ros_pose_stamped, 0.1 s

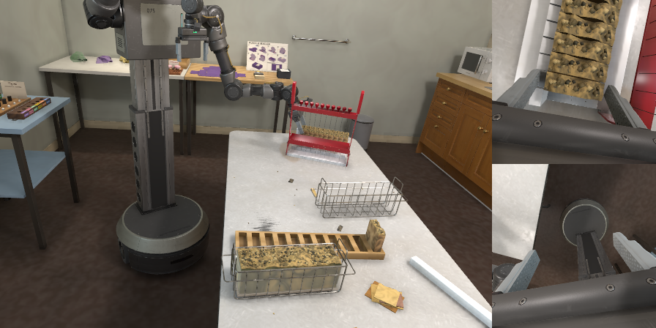R 313 45 494, 0 0 -100, 0 -100 0, 110. L 410 659 121, 36 30 -88, 63 -78 0, 96. Base. Camera 1671 -603 750, -73 52 -44, 55 83 7
right_pose: {position: {x: 0.3126, y: 0.0452, z: 0.4938}, orientation: {x: 1.000, y: 0.001, z: 0.000, w: 0.000}}
right_gripper: {position: 0.1100}
left_pose: {position: {x: 0.4101, y: 0.6587, z: 0.1206}, orientation: {x: -0.915, y: -0.324, z: -0.227, w: 0.083}}
left_gripper: {position: 0.0963}
base: {forward: 0.0000, left: 0.0000, turn_left: 0.000}

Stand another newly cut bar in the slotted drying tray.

right_pose: {position: {x: 0.3129, y: 0.0450, z: 0.4938}, orientation: {x: 1.000, y: 0.001, z: 0.000, w: 0.000}}
left_pose: {position: {x: 0.4104, y: 0.6588, z: 0.1207}, orientation: {x: -0.915, y: -0.324, z: -0.227, w: 0.083}}
left_gripper: {position: 0.0663}
